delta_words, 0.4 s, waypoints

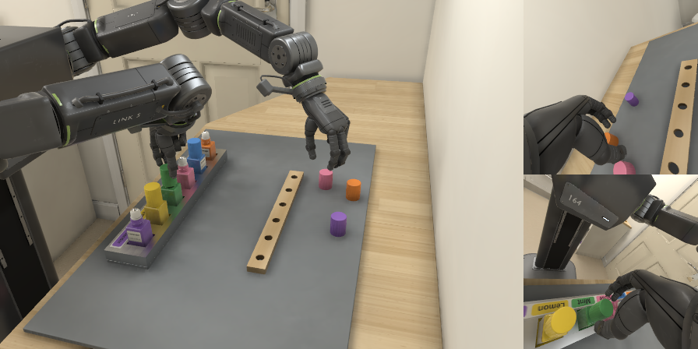R -181 389 706, 0 100 0, -48 0 88, 40, tips 13 13 104, 20 65 106, 6 66 105, -8 34 56, -18 33 50. L 102 399 734, -2 100 -1, -66 -1 75, 36, tips 13 -15 104, 19 -64 105, 5 -63 105, -9 -34 55, -18 -33 50. Base. Camera 499, -1 51 86, 100 3 0

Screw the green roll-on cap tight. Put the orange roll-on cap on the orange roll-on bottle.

R down 11 ccw 4 open 1t500500500i500500500m500500500r500500500l500500500 L right 64 down 33 away 5 ccw 23 tipright 1 open 1t500500500r500500501l501500499
